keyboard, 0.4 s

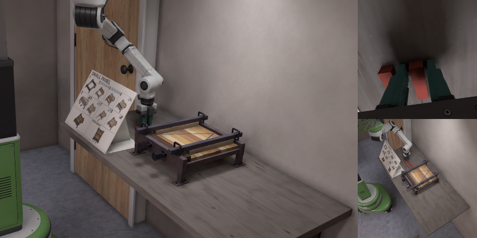R -99 825 2058, 0 100 0, 79 0 62, 32. Base. Camera 842, 3 35 94, 100 -8 0

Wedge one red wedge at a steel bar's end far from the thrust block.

> r1 x32
